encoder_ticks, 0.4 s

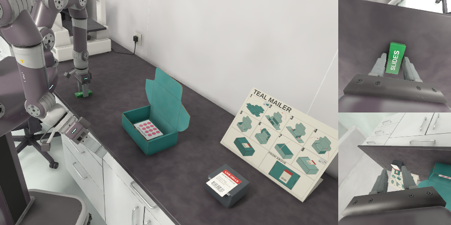R joints 2 9 38 131 0 -49 -45, 437 -203 233, 77 -3 -64, -43 72 -55, 39. L joints 76 35 50 100 -1 -4 -31, 122 444 19, 0 -1 -100, -70 71 -1, 45. Torso joints 783. Base. Camera 660 -810 838, -3 82 -57, 99 11 10
2075,2149,2485,3543,2048,1491,1533,39,2918,2446,2617,3185,2036,1998,1698,45,783,0,0,2048

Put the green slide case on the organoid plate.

2074,2148,2485,3543,2048,1491,1533,39,2918,2450,2618,3182,2039,1997,1695,39,783,0,0,2048
